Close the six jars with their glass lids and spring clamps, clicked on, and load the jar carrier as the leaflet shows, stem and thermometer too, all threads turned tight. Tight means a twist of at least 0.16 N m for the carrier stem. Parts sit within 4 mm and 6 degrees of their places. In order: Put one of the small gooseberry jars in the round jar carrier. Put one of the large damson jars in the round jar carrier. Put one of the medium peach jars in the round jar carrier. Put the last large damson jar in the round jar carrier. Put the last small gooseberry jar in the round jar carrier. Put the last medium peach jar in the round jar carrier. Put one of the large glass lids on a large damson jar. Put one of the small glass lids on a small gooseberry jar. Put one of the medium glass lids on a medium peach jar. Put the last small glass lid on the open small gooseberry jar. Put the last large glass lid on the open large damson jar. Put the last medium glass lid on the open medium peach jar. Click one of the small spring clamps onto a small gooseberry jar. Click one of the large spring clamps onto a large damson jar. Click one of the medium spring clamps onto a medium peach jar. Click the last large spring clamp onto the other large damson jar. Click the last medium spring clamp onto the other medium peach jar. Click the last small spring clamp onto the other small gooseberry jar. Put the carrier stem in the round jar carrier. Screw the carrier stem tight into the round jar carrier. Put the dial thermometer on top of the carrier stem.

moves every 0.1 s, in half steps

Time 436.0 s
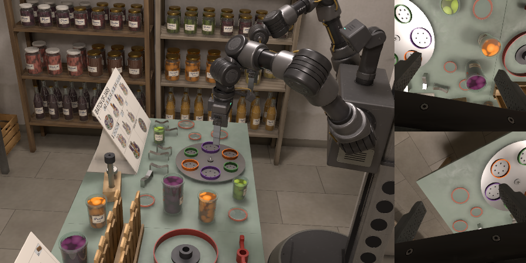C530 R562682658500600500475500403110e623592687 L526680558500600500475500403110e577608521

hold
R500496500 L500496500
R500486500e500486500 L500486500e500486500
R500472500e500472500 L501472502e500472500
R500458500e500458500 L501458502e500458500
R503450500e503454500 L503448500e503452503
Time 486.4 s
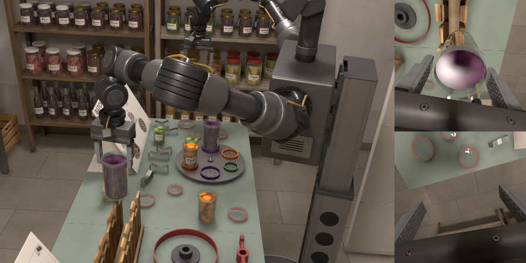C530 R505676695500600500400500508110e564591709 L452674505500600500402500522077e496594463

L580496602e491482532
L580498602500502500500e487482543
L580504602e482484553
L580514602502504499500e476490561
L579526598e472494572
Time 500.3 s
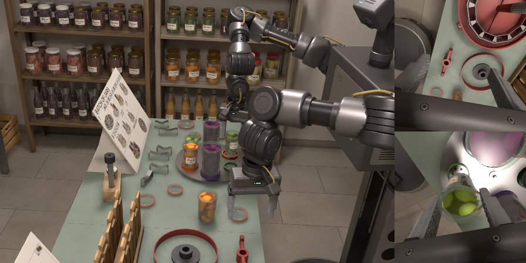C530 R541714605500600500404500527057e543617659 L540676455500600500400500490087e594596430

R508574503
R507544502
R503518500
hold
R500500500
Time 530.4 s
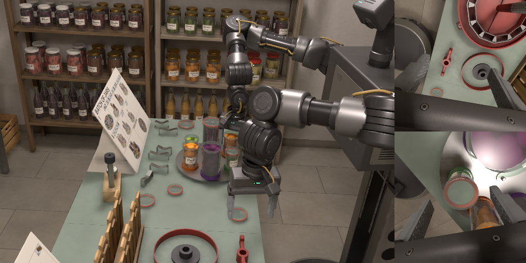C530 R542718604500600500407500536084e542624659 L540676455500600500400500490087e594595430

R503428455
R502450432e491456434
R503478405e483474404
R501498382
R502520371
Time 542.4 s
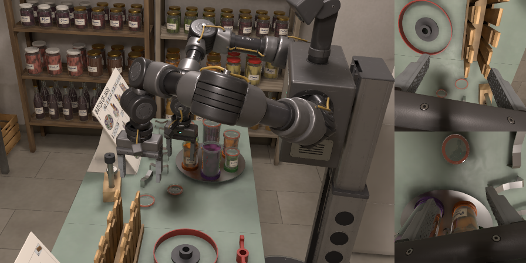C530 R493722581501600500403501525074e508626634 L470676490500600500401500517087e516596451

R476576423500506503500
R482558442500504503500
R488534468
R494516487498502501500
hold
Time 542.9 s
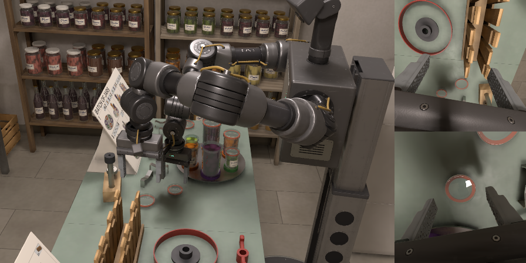C530 R489734568500600500404500528074e508637619 L470676490500600500401500517087e516596451

hold
R500500500
hold
hold
R501516504
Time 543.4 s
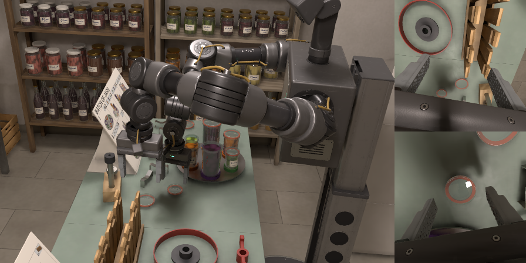C530 R489734568500600500404500529074e508637619 L470676490500600500401500517087e516596451

R504532507
R505546509
R504548507501500502500
R504540505
R501528502
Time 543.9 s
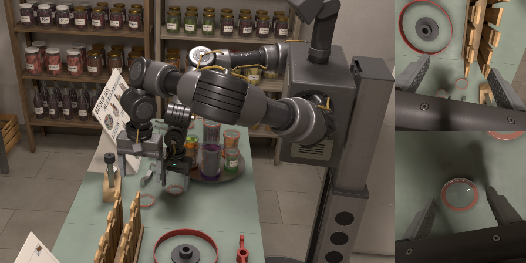C530 R489744570500600500404500529074e509644619 L470676490500600500401500517087e516596451

R501514502500500500500
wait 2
R500500500
hold
R500500500500500500460
R500500500500500500460
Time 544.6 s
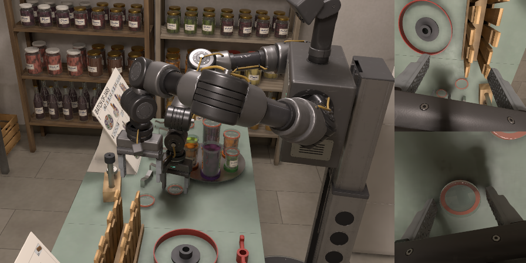C530 R489746570500600500404500529073e509645618 L470676490500600500401500517087e516596451

R500500500500500500460
R500500500500500500460
R500500500500500500490
R500500500500500500490
R501486504500500500490
R504464510
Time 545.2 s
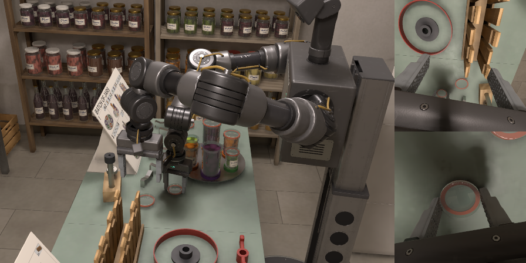C530 R490746570500600500404500529057e509645619 L470676490500600500401500517087e516596451

R505436527
R511412546500502500500e493424562
R515394566
R520386578499504498500
R521396588500504497500
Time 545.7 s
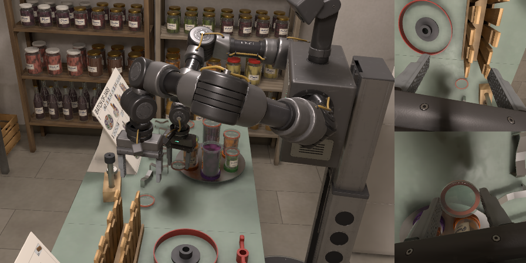C530 R492724582499600500405499530057e508627635 L470676490500600500401500517087e516595451

R524420598500504497500
R526444612502504499500
R529466628502506499500
R530480633
R530488630500504500500e548482620
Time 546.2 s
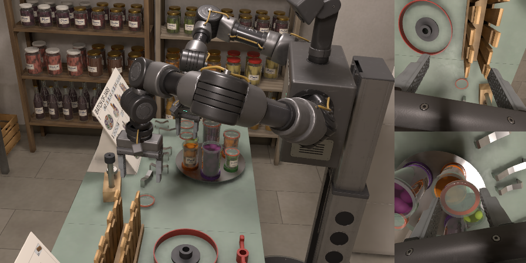C530 R499711611500600500406500534057e515616664 L470676490500600500401500517087e516596451

R526498610500504500500
R520514581
R512522548502502499500
R506518522
R501508507
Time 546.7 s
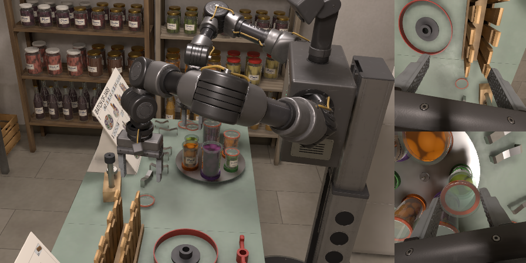C530 R503713629500600500407500536057e522617680 L470676490500600500401500517087e516595451

hold
hold
hold
hold
R500518500
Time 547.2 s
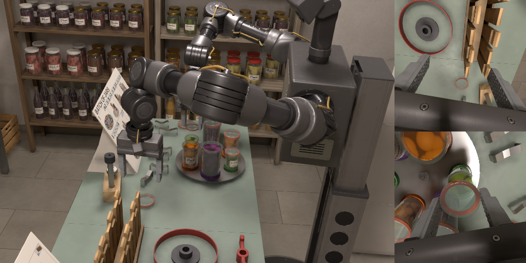C530 R503714629500600500407500536057e522618680 L470676490500600500401500517087e516595451

R500538500
R500550500
R498546501
R500538500
R500528500
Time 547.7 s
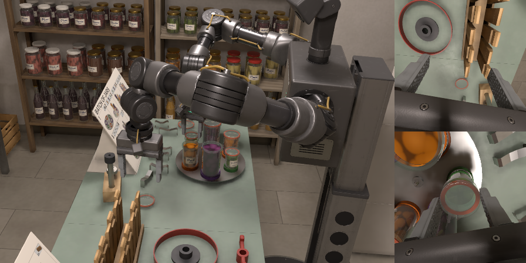C530 R503724629500600500407500536057e520626679 L470676490500600500401500517087e516595451

hold
R500504500
hold
hold
R501502502500500500537
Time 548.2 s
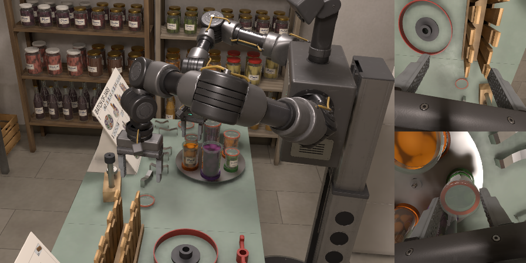C530 R503726629500600500407500536057e520627679 L470676490500600500401500517087e516595451

hold
hold
hold
hold
hold
R498496501
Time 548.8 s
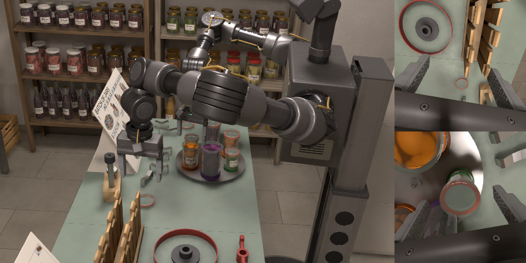C530 R503726629500600500407500536094e520627679 L470676490500600500401500517087e516595451

R494474508
R487448516
R479426531e525442523
R473420545e532438528
R466446564e534460537
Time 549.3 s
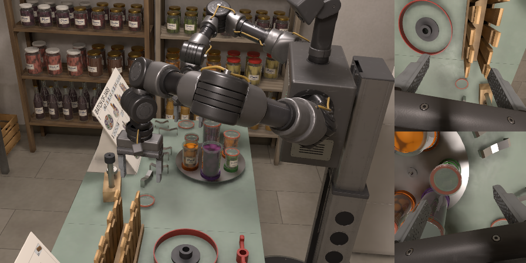C530 R498711636500600500407499536094e525617683 L470676490500600500401500517087e516596451

R461482581499500498500e532492543
R461526605e531518548
R466554622
R479568632
R493570633
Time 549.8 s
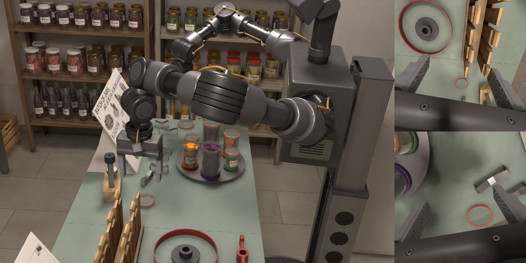C530 R490720664501600499407501536094e533621695 L470676490500600500401500517087e516596451

R509568633
R519564626
R525554605e546542547
R523538578e541538538
R517522544e527518525
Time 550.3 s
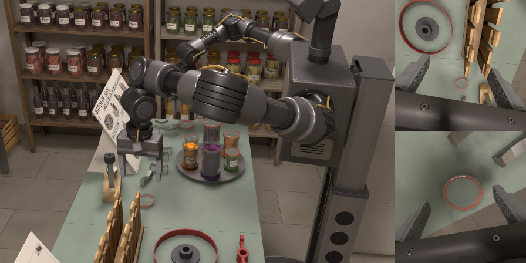C530 R495734690501600499407501536094e544632707 L470676490500600500401500517087e516595451

R510510521
hold
hold
hold
hold
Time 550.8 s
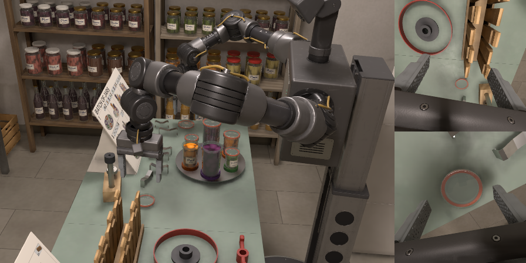C530 R496734691500600500407500536094e545633709 L470676490500600500401500517087e516595451

R501516504
R501534507
R504546510
R502548509
R502540506
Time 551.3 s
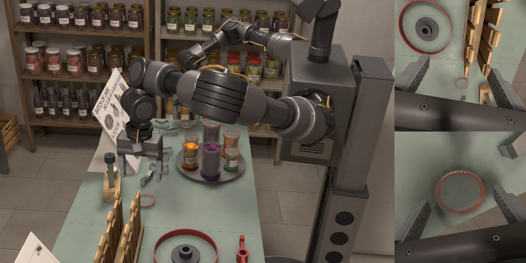C530 R496743693501600500407501536094e544638708 L470676490500600500401500517087e516595451

R501530502
R500514500
R500506500501500502500
hold
hold
R500498500500500500460
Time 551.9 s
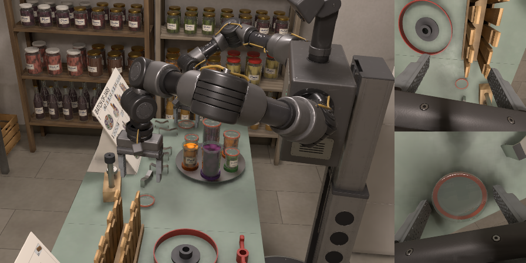C530 R496746694500600500407500536094e544640708 L470676490500600500401500517087e516595451

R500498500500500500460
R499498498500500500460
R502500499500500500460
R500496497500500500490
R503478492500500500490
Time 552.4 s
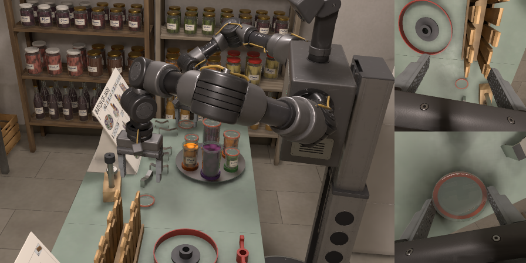C530 R496746693500600500407500536077e544640708 L470676490500600500401500517087e516595451

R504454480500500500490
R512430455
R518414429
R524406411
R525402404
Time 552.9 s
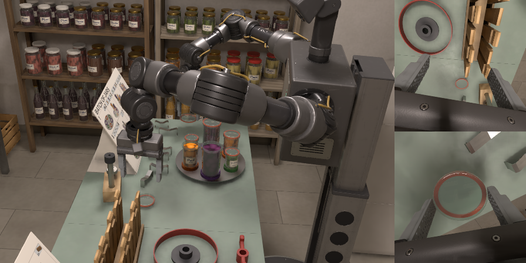C530 R499729681499600500407499536078e545631709 L470676490500600500401500517087e516595451

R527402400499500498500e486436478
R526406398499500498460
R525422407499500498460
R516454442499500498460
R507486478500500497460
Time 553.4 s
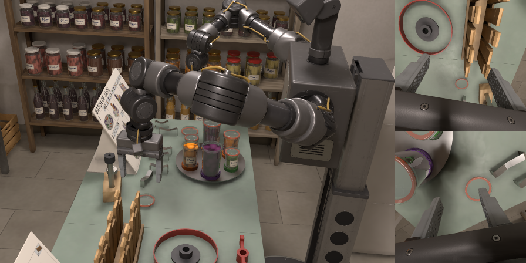C530 R505709659499600500407499536047e541618703 L470676490500600500401500517087e516596451

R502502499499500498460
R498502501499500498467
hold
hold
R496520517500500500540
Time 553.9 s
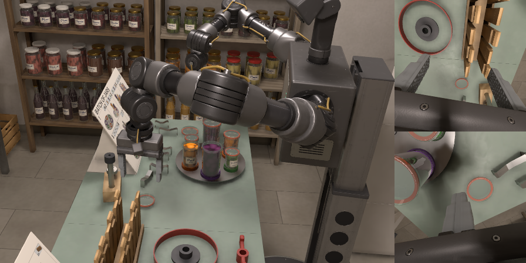C530 R505709658500600500407500536000e541618702 L470676490500600500401500517087e516596451

R490546538500500500540
R483580560500500500540
R481602569500500500540
R482598565501500502540
R486578551501500502540
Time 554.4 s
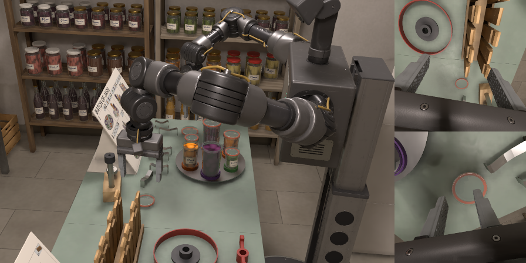C530 R501728672501600500407501536046e542630706 L470676490500600500401500517087e516596451

R491546529501500502540
R498520513500500500533
R500504503
hold
hold
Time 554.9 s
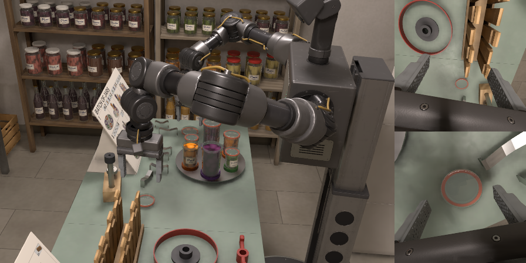C530 R500734675500600500407500536094e542634706 L470676490500600500401500517087e516596451

R501518504501500502500
R501534507
R504548510e497522503
R502548509e496524498
R502542506e499522498 Le500506500
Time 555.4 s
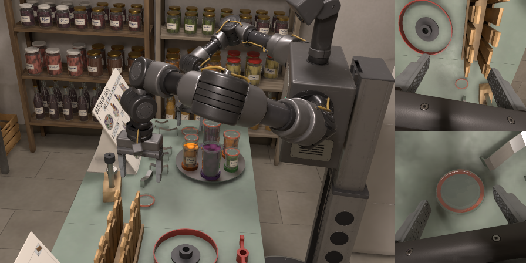C530 R501742677500600501407500536094e542638706 L470676490500600500401500517087e516596451

R501530502e497520497
R500514500e497506497
R500506500
hold
hold
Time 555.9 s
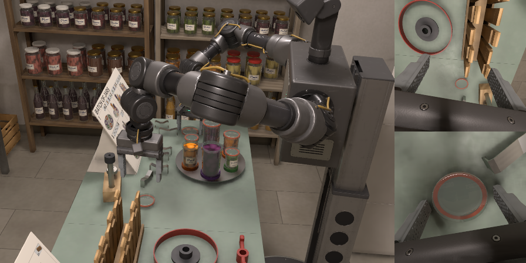C530 R501746678500600501407500536094e541641705 L470676490500600500401500517087e516596451

hold
R500498500498500501460
R500498500498500501460
R500500500500500500460
R499500498500500500460
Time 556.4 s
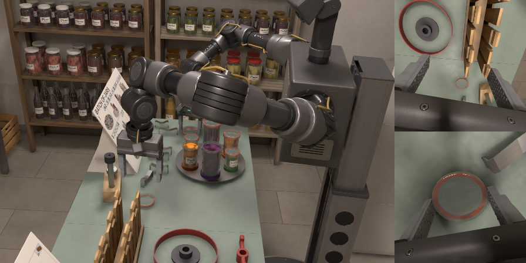C530 R501746678500600500407500536077e541641706 L470676490500600500401500517087e516596451

R500500500500500500490
R500500500500500500490
R502488496500500500490
R504466489
R506436474
R512408455
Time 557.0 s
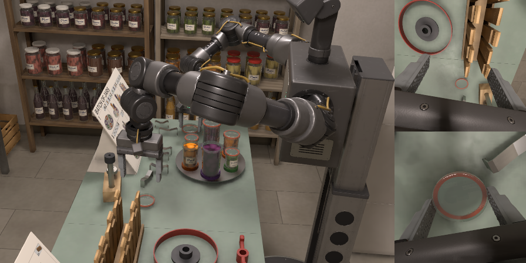C530 R501740675499600500407499536077e542637706 L470676490500600500401500517087e516596451

R517390440
R518382432
R519384428e490426479
R521392424e484426469
R525412412e473436457
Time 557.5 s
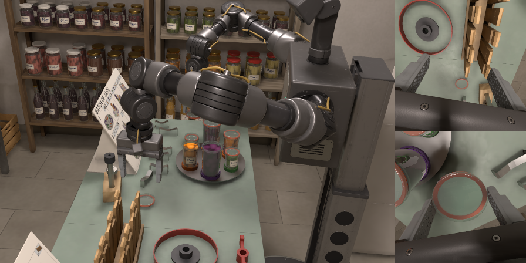C530 R506713659499600500407499536077e541620703 L470676490501600500401501517087e516596451

R528440391e456440437
R533462376e444442416
R534474365e436452402
R537480362e437466393
R536480361e439474386
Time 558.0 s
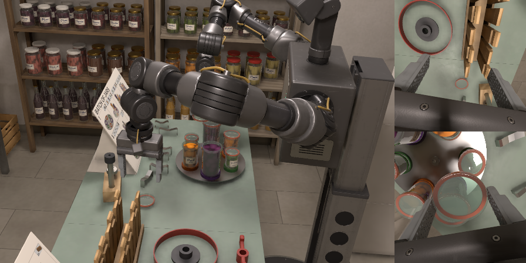C530 R513702628499600500407499536077e527607682 L470676490500600500401500517087e516596451

R535480364e446476380
R534482368e454480373
R533492382e465486383
R525504407
R517510440
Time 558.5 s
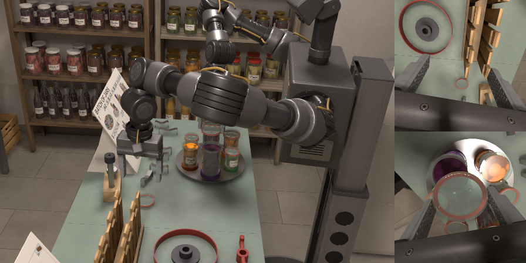C530 R521700598499600501407499536077e516603653 L470676490500600500401500517087e516596451

R508508472
R501504492
hold
hold
hold
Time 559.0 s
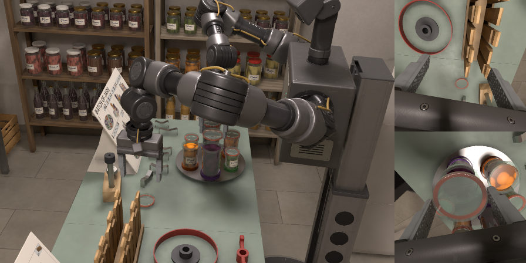C530 R522701594499600500407500536077e515605649 L470676490500600500401500517087e516596451

R501520502
R501540502
R503550503
R500546503
R501538502
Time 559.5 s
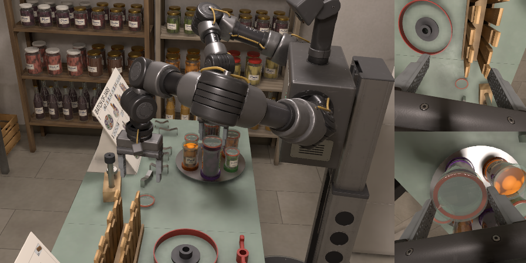C530 R522710594500600500407500536077e512612647 L470676490500600500401500517087e516596451

R501528502
R500514500
hold
R500504500
hold
hold
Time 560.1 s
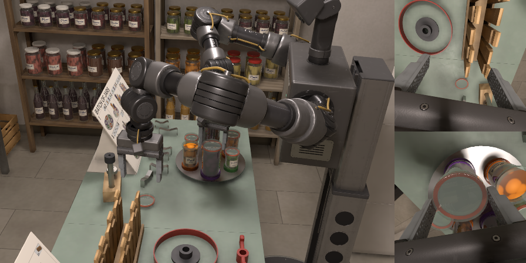C530 R522713594499600500407500536077e511615647 L470676490500600500401500517087e516596451

R500504500500502500510 L500500500500500500497
hold
hold
hold
R500486503 L499508511
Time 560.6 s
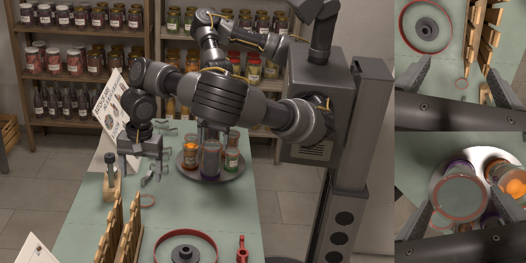C530 R522714594500600500407500537087e511616647 L470676490500600500401500517084e516596451

R499464508 L498522528
R495448525 L496544554
R489444549e528448560 L493566577e453522546
R481448579e540452589 L490582596e442532561
R474454607e551462614 L489590607e438540575
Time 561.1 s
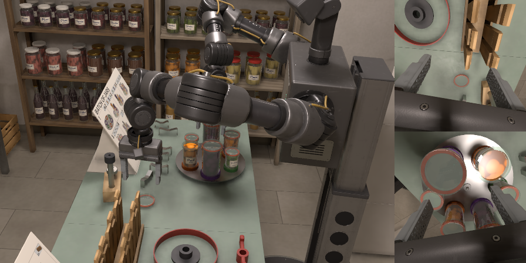C530 R519701606499600500407499537087e517606658 L468691507501600500401501517084e507601460

R473458624 L492594610
R471458628 L491596609
R472458627 L491598606
R471458626 L491600600
R472458627e583480587 L491602597
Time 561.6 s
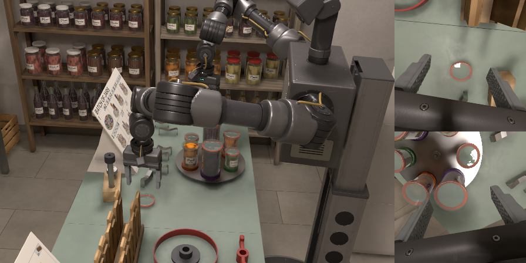C530 R512691638500600499407500537087e535601688 L466715533501600500401501517084e492616483

R471458628e584468567 L490602596
R471458628e578472554 L491590587
R471458628e567486547 L494572569
R471458623e554494538 L494546545
R473462613e541494526 L496524522
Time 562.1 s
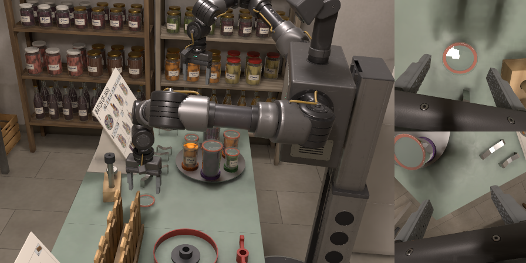C530 R505680670500600499407500537087e554597703 L464734551501600500401501517084e487631503

R479468592e529484509 L498510507
R484476567e520478499
R489486539
R493494517
R498498504
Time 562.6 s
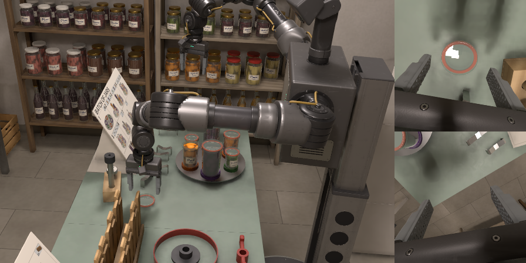C530 R502676682500600500407500537087e558594704 L464734551500600500401500517084e487632504

hold
hold
hold
R500500500
hold
L502500499
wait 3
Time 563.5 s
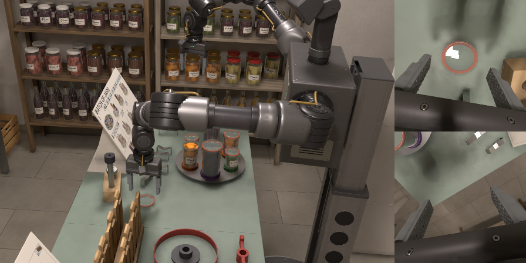C530 R502676682499600500407500537087e558594704 L464734551500600500401500517084e487632504

L501516504
L501534507
L502546509
L502548509501500502500e497528515
L502540506e499524511
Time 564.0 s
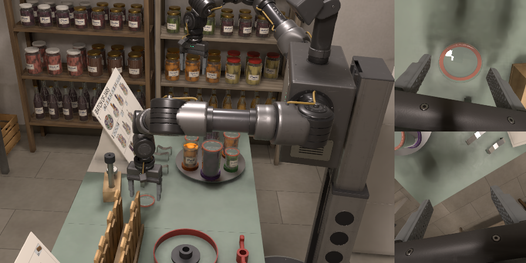C530 R502676682500600500407500537087e558594704 L465743552500600500401500517084e487638506

L500528503
L500514500
L500506500
hold
hold
hold
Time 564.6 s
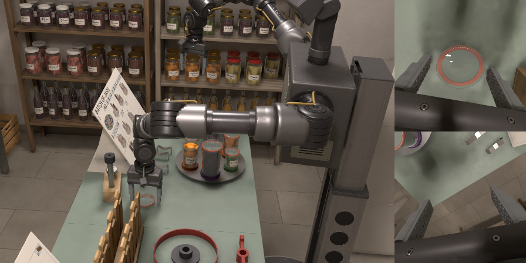C530 R502676682499600500407500537087e558594704 L465746553500600500401500517084e487641507

L500498500500500500460
L500498500500500500460
L500500500500500500460
L500500500500500500460
L500500500500500500490
L500500500500500500490
L504490505500500500490
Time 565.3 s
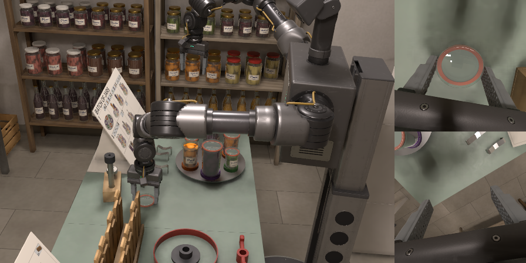C530 R502676682499600500407500537087e558594704 L464746553500600500401500517067e487641507

L512470514500498500500
L524448534500492500500
L543432558500486500500
L558424582500482500500
L567422593499480498500e509454566
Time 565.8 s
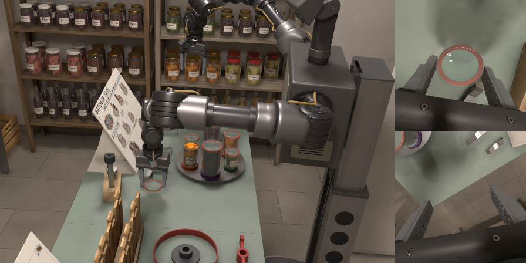C530 R502676682500600500407500537087e558594704 L472733563499600501400499509067e487633512

L571424597499480498500e513454573
L572424599499478498500e518456579
L572426599500478500500e524458583
L569426599500478500500e529456583
L567430596500480500500e538448586
